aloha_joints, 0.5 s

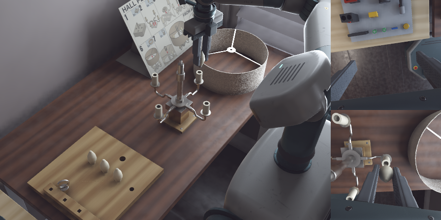R joints 104 68 -96 108 -83 95 51, 536 -436 210, 0 0 -100, -20 -98 0, 28. L joints 8 116 8 117 121 -92 28, 388 488 359, 0 0 -100, 0 -100 0, 128. Torso joints 638. Base. Camera -60 542 1127, 42 -56 -71, -79 -61 0
[0.140, 2.028, 0.146, 2.051, 2.109, -1.604, 0.492, 1.00, 1.809, 1.189, -1.667, 1.881, -1.449, 1.662, 0.891, 0.22, 0.638, 0.000, 0.000, 0.000]

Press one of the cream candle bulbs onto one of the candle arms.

[0.141, 2.028, 0.145, 2.051, 2.109, -1.605, 0.492, 1.00, 1.756, 1.195, -1.681, 1.891, -1.487, 1.608, 0.893, 0.00, 0.638, 0.000, 0.000, 0.000]
